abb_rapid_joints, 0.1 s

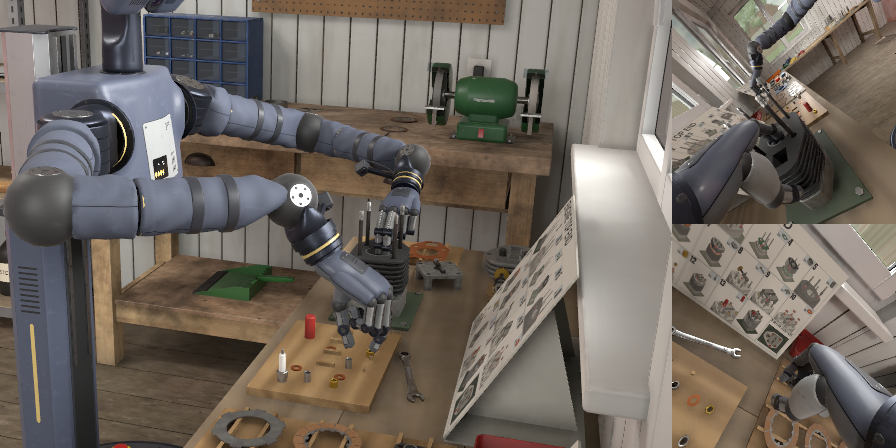R joints 89 71 -92 109 62 -61 48, 559 -347 114, 0 0 -100, 100 -5 0, 10, tips 15 29 125, 15 65 126, 7 43 74, -10 40 66, -21 39 59. L joints 68 49 -73 87 129 -62 -72, 525 127 87, -2 -35 -93, 5 93 -35, 62, tips 15 -8 125, 23 -84 126, 7 -85 126, -10 -43 56, -22 -42 51. Torso joints 581. Base. Camera 721 -1410 608, -18 94 -29, 98 20 4
T_ROB_R: MoveAbsJ [88.8,71.0,-91.6,108.6,62.2,-60.6,48.2], vmax, fine, tool0;
T_ROB_R: g_MoveTo 9.6;
T_ROB_R: Set_thumb [14.9,29.4,124.6];
T_ROB_R: Set_index [15.0,64.7,125.8];
T_ROB_R: Set_middle [6.6,43.2,73.7];
T_ROB_R: Set_ring [-9.5,39.7,65.8];
T_ROB_R: Set_little [-21.1,39.5,59.2];
T_ROB_L: MoveAbsJ [67.8,48.7,-73.4,86.9,129.1,-61.7,-71.6], vmax, fine, tool0;
T_ROB_L: g_MoveTo 61.8;
T_ROB_L: Set_thumb [15.3,-7.6,124.5];
T_ROB_L: Set_index [22.9,-83.8,125.6];
T_ROB_L: Set_middle [6.5,-85.0,125.6];
T_ROB_L: Set_ring [-9.8,-43.0,55.9];
T_ROB_L: Set_little [-21.9,-41.8,50.9];
Set_torso [580.6];
Set_base [0.0,0.0,0.0];

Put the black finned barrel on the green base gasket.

T_ROB_R: MoveAbsJ [88.8,71.1,-91.7,108.7,62.2,-60.5,48.2], vmax, fine, tool0;
T_ROB_R: Set_thumb [15.0,29.2,124.6];
T_ROB_R: Set_index [14.8,64.3,125.9];
T_ROB_R: Set_middle [6.5,43.3,73.9];
T_ROB_R: Set_ring [-9.5,39.8,65.9];
T_ROB_R: Set_little [-20.9,39.4,59.2];
T_ROB_L: MoveAbsJ [67.7,48.7,-73.3,87.0,129.2,-61.7,-71.6], vmax, fine, tool0;
T_ROB_L: g_MoveTo 56.5;
T_ROB_L: Set_thumb [15.3,-8.0,124.5];
T_ROB_L: Set_index [22.9,-84.3,125.7];
T_ROB_L: Set_ring [-9.9,-43.2,55.7];
T_ROB_L: Set_little [-21.3,-41.0,51.6];
